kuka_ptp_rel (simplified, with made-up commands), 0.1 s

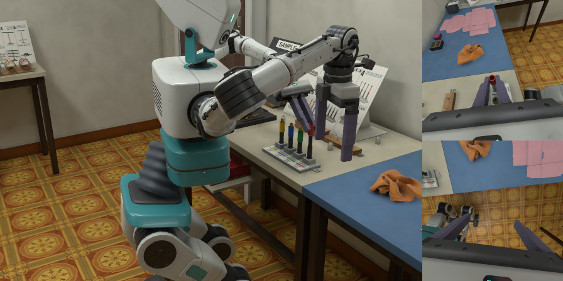R joints 13 118 11 112 126 -102 25, 306 -405 243, 0 0 -100, 0 -100 0, 128. L joints 106 41 -99 119 -80 40 2, 424 -35 139, 18 -68 -71, -97 -25 0, 18. Torso joints 194. Base. Camera -241 -1393 718, 22 90 -39, 97 -24 -2

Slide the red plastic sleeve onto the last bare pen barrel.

R: PTP_REL {A1 -0.04, A2 0.06, A3 0.06, A4 -0.10, A5 0.06, A6 -0.04, A7 -0.05}
L: PTP_REL {A1 0.28, A2 -0.28, A3 -1.27, A4 -0.06, A5 -0.28, A6 -1.09, A7 -0.01}
L: GRIP(0.0)
